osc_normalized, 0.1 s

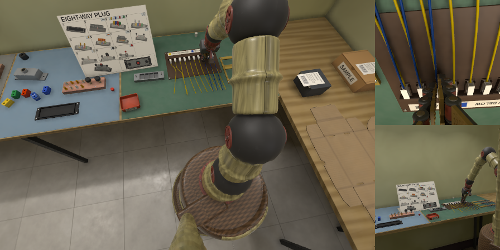R 656 -289 32, 44 -15 -88, 33 94 0, 1. Base. Camera 24 162 736, 37 -20 -91, -47 -88 0

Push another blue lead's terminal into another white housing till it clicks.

[0.000, 0.000, 0.000, 0.000, 0.000, 0.000, 1.00, 0.000, 0.000, 0.000]
